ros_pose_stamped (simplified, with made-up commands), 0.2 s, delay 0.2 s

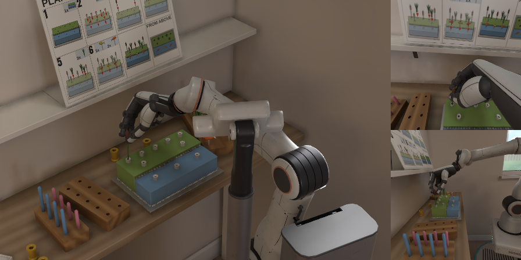R 544 184 181, 12 52 -84, 99 -3 13, 4, tips 22 54 177, 35 79 178, 9 78 178, -15 61 79, -31 59 72. Base. Camera -924 670 1292, 74 -35 -58, -43 -90 0
pose: {position: {x: 0.5440, y: 0.1843, z: 0.1810}, orientation: {x: -0.676, y: -0.682, z: -0.238, w: 0.147}}
gripper: {position: 0.0038}
thumb: {thumb_x: 0.0221, thumb_y: 0.0535, thumb_z: 0.1767}
index: {index_x: 0.0346, index_y: 0.0790, index_z: 0.1784}
middle: {middle_x: 0.0087, middle_y: 0.0783, middle_z: 0.1777}
ring: {ring_x: -0.0148, ring_y: 0.0608, ring_z: 0.0793}
little: {little_x: -0.0315, little_y: 0.0591, little_z: 0.0723}
base: {forward: 0.0000, left: 0.0000, turn_left: 0.000}

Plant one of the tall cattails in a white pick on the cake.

pose: {position: {x: 0.5441, y: 0.1844, z: 0.1803}, orientation: {x: -0.676, y: -0.682, z: -0.238, w: 0.147}}
gripper: {position: 0.0103}
thumb: {thumb_x: 0.0220, thumb_y: 0.0497, thumb_z: 0.1767}
index: {index_x: 0.0347, index_y: 0.0824, index_z: 0.1784}
middle: {middle_x: 0.0087, middle_y: 0.0815, middle_z: 0.1777}
ring: {ring_x: -0.0151, ring_y: 0.0612, ring_z: 0.0788}
little: {little_x: -0.0308, little_y: 0.0590, little_z: 0.0723}
base: {forward: 0.0001, left: -0.0001, turn_left: 0.000}
